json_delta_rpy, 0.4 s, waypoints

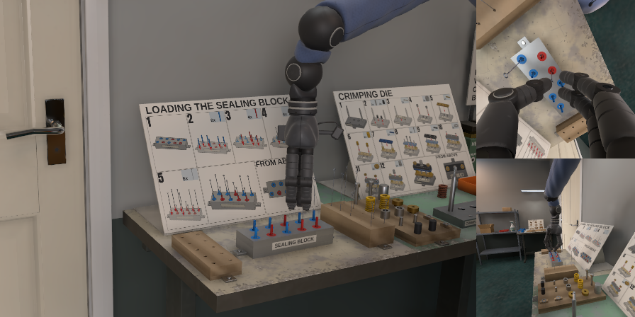R 717 -70 107, -7 10 -99, -36 93 12, 10, tips 0 -18 176, 15 15 178, -15 15 177. Base. Camera 167 1181 559, 47 -84 -26, -87 -50 3

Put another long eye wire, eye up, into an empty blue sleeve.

{"arm": {"position": {"x": -1.2, "y": -2.1, "z": 24.4}, "thumb": {"thumb_x": 0.0, "thumb_y": -1.1, "thumb_z": -0.1}, "index": {"index_x": 0.0, "index_y": 0.7, "index_z": 0.1}, "middle": {"middle_x": 0.0, "middle_y": 0.8, "middle_z": 0.1}}}
